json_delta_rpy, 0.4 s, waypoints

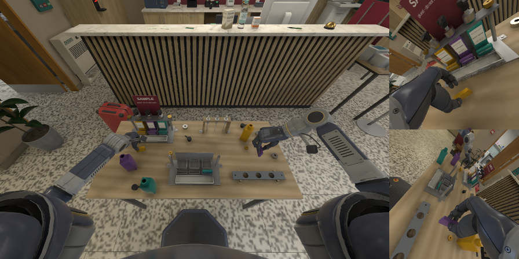R 416 -311 186, 0 0 -100, 18 98 0, 5, tips 15 34 124, 24 54 126, 6 56 125, -10 42 56, -22 42 51. L 503 334 67, 0 0 -100, -98 -21 0, 32, tips 15 -23 124, 23 -70 125, 6 -70 125, -10 -40 66, -21 -39 60. Base. Head 0 52. Camera 108 0 725, 61 0 -79, 0 -100 0

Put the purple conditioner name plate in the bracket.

{"right": {"position": {"x": -21.0, "y": 111.3, "z": 8.5}, "rotation": {"roll": -0.1, "pitch": 0.4, "yaw": 35.9}, "grip": 0.00, "thumb": {"thumb_x": 2.7, "thumb_y": 15.0, "thumb_z": -5.0}, "index": {"index_x": -2.1, "index_y": -7.9, "index_z": -3.3}, "middle": {"middle_x": 0.1, "middle_y": -5.8, "middle_z": -2.9}, "ring": {"ring_x": -0.1, "ring_y": 0.3, "ring_z": -0.4}, "little": {"little_x": 0.6, "little_y": -0.9, "little_z": 0.7}}, "left": {"position": {"x": -0.2, "y": 0.0, "z": 0.3}, "grip": 0.34, "thumb": {"thumb_x": -0.1, "thumb_y": 0.2, "thumb_z": 0.0}, "ring": {"ring_x": -0.1, "ring_y": 0.0, "ring_z": -0.3}, "little": {"little_x": 0.3, "little_y": 0.1, "little_z": 0.0}}, "base": {"forward": 0.0, "left": 0.1, "turn_left": 0.0}}
